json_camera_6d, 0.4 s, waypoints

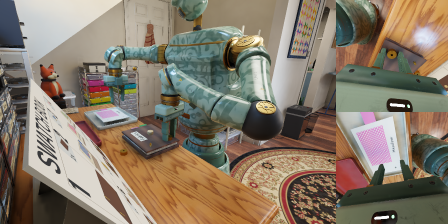R -261 -66 866, -1 95 30, 79 -17 58, 44. L 4 86 611, -4 95 30, -61 22 -76, 34. Base. Camera 317, 2 -95 -31
{"right": {"position": [-0.261, -0.066, 0.866], "rotation": [-0.609, -0.248, 0.753, 0.793, -0.174, 0.584], "gripper": 0.044}, "left": {"position": [0.004, 0.086, 0.611], "rotation": [0.794, 0.209, -0.572, -0.607, 0.217, -0.764], "gripper": 0.034}, "base": [0.000, 0.000, 0.000]}

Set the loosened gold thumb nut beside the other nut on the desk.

{"right": {"position": [-0.261, -0.066, 0.865], "rotation": [-0.609, -0.249, 0.753, 0.793, -0.174, 0.584], "gripper": 0.044}, "left": {"position": [0.004, 0.086, 0.611], "rotation": [0.584, 0.263, -0.768, -0.811, 0.150, -0.566], "gripper": 0.034}, "base": [0.000, 0.000, 0.000]}
